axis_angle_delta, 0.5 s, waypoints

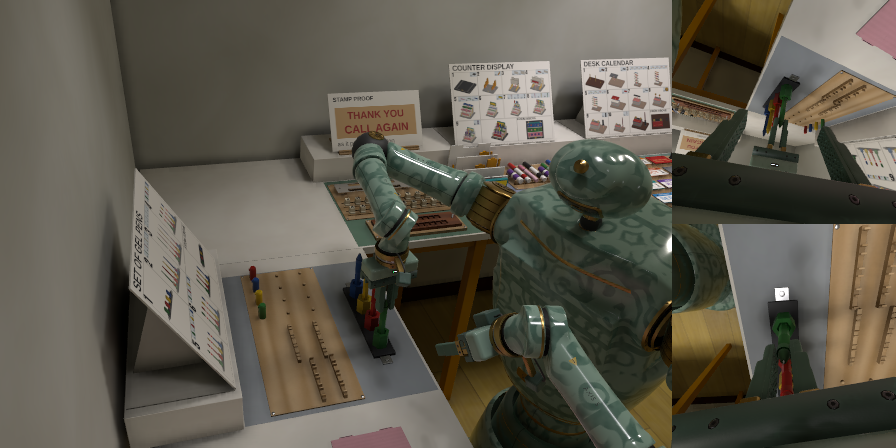R 395 -229 121, 0 0 -100, 100 -9 0, 15. L 385 -7 197, -2 -71 -71, 100 -2 0, 80. Base. Camera 990 510 901, -45 -72 -53, -87 50 5

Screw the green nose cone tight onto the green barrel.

right position: 0.0 0.0 -0.1; rotation: 0.00 -0.01 -1.00 67.5; gripper: 1.0
left position: 0.0 0.0 0.0
base: 0.0 0.0 0.0
